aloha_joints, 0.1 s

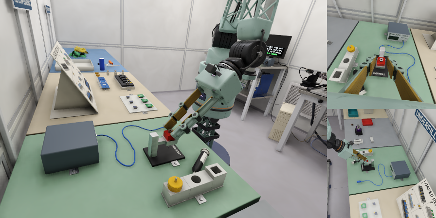R joints -54 45 126 -118 40 -10, 626 493 102, 70 0 -71, 0 -100 0, 44. Torso joints 149. Camera 897 906 394, -43 -80 -42, -90 43 10
[-0.942, 0.792, 2.199, -2.061, 0.700, -0.182, 0.25, 0.149]

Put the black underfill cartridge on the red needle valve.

[-0.957, 0.749, 2.219, -2.044, 0.679, -0.231, 0.22, 0.149]
